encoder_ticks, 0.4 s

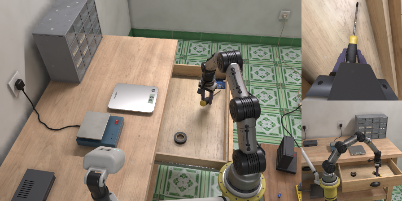R joints 26 37 26 77 -5 38 50, 450 -234 58, 1 -7 -100, -95 -31 1, 33. Camera -280 536 1215, 58 -34 -74, -56 -82 -6
2343,2474,2347,2921,1987,2475,2622,33

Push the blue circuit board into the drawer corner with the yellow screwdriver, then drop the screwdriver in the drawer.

2277,2427,2477,2946,1647,2317,3008,0
